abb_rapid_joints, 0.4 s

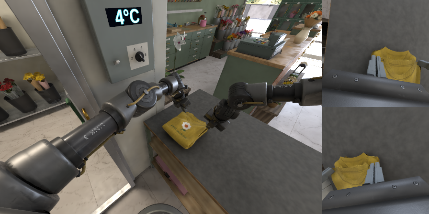R joints 103 31 -124 106 -53 -10 24, 569 -229 862, 28 6 -96, -64 -73 -24, 2. L joints 89 -19 -131 25 -39 42 -65, 690 -97 864, 11 -39 -91, -73 -65 19, 2. Torso joints 698. Base. Camera 133 8 1400, 73 7 -68, 10 -100 0
T_ROB_R: MoveAbsJ [103.5,31.1,-123.5,105.8,-53.2,-10.5,24.1], vmax, fine, tool0;
T_ROB_R: g_MoveTo 2.3;
T_ROB_L: MoveAbsJ [89.1,-19.2,-131.3,25.1,-38.7,41.7,-65.4], vmax, fine, tool0;
T_ROB_L: g_MoveTo 2.1;
Set_torso [698.5];
Set_base [0.0,0.0,0.0];

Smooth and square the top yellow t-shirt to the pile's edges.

T_ROB_R: MoveAbsJ [103.7,31.0,-123.4,104.9,-53.3,-9.8,23.5], vmax, fine, tool0;
T_ROB_R: g_MoveTo 3.8;
T_ROB_L: MoveAbsJ [89.0,-19.5,-131.2,24.5,-38.3,41.6,-65.3], vmax, fine, tool0;
T_ROB_L: g_MoveTo 3.9;
